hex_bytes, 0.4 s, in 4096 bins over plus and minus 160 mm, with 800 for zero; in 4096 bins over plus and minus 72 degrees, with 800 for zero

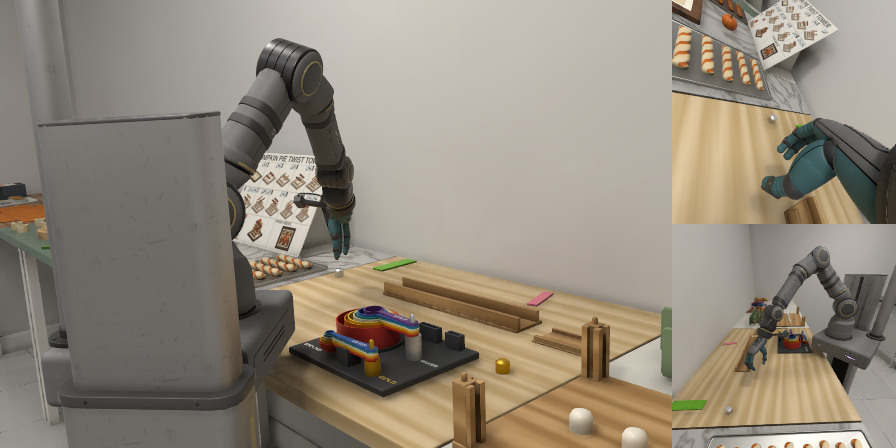R -14 345 1475, -6 100 -1, 20 2 98, 35, tips 13 16 104, 17 63 105, 3 63 105. Base. Camera 444, -1 19 98, 100 6 0

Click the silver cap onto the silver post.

92BBC489A7F37D6A73903800800800800800800800800800800800800
